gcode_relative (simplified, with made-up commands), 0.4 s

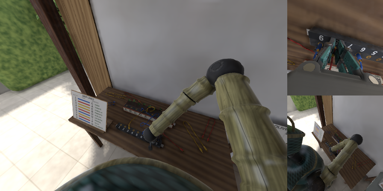R 476 107 64, 31 1 -95, 1 100 1, 12. Base. Head 23 42. Camera 127 32 862, 69 29 -66, 39 -92 0

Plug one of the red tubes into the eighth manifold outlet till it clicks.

G91 G1 X-0.2 Y0.1 Z-8.9 A-0.3 B3.0 C-0.1 S0.0
